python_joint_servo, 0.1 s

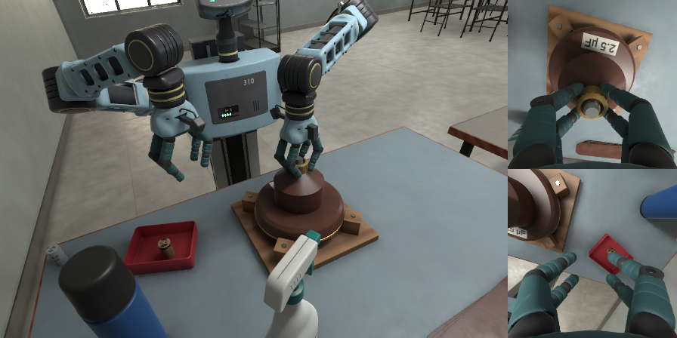R joints 125 45 -98 91 -65 106 -67, 463 -212 1146, 0 0 -100, 43 -90 0, 42, tips 19 -29 131, 19 29 131, -19 29 131, -19 -29 131. L joints 133 15 -121 88 -47 79 164, 462 40 1063, -1 0 -100, -29 96 0, 21, tips 19 18 131, 19 -20 132, -19 -19 131, -19 19 132. Torso joints 665. Base. Camera 958 -211 1459, -78 22 -58, 33 94 -9
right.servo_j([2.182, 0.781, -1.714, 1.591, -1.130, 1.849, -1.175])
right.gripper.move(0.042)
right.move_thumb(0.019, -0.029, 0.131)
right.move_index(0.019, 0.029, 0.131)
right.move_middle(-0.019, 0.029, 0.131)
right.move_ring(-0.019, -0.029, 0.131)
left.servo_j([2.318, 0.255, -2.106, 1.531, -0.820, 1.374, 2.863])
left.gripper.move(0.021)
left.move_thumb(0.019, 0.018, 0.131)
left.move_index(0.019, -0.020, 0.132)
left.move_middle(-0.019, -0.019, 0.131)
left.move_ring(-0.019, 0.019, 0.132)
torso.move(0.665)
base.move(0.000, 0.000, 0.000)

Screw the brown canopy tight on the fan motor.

left.servo_j([2.300, 0.264, -2.080, 1.528, -0.844, 1.392, 2.693])
left.gripper.move(0.004)
left.move_thumb(0.019, 0.009, 0.128)
left.move_index(0.019, -0.003, 0.126)
left.move_middle(-0.019, -0.004, 0.126)
left.move_ring(-0.019, 0.003, 0.126)
